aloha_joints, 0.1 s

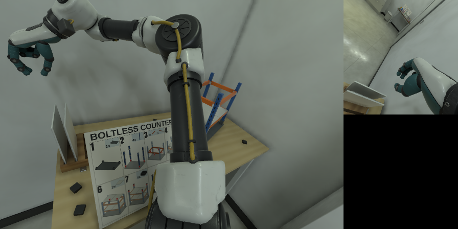R joints -8 132 70 -6 55 107, 582 -409 368, 21 -4 -98, 74 66 13, 20, tips 15 29 124, 24 65 125, 6 63 126, -10 40 66, -22 39 59. Torso joints 185. Base. Head -76 29. Camera 114 -93 555, 10 -85 -52, -95 -23 20
[-0.143, 2.306, 1.229, -0.113, 0.956, 1.868, 0.21, 0.015, 0.029, 0.124, 0.024, 0.065, 0.125, 0.006, 0.063, 0.126, -0.010, 0.040, 0.066, -0.022, 0.039, 0.059, 0.185, 0.000, 0.000, 0.000, -1.334, 0.513]

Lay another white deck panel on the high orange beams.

[-0.174, 2.256, 1.247, -0.212, 0.991, 1.925, 0.15, 0.015, 0.031, 0.124, 0.024, 0.062, 0.125, 0.006, 0.061, 0.125, -0.010, 0.040, 0.066, -0.021, 0.039, 0.059, 0.185, 0.000, 0.000, 0.000, -1.334, 0.514]
